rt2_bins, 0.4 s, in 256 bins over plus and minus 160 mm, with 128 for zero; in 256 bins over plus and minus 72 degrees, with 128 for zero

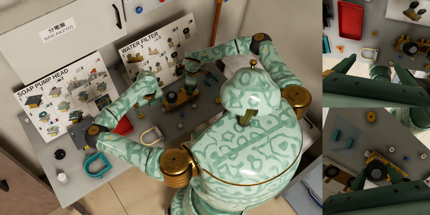R 475 -99 100, -1 -1 -100, -79 62 0, 56. L 424 153 189, 0 0 -100, 0 -100 0, 110. Base. Camera -229 424 1502, 42 -21 -88, -49 -87 -2

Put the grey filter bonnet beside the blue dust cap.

0 128 127 128 129 127 210 148 128 128 128 128 128 128 0 128 128 128
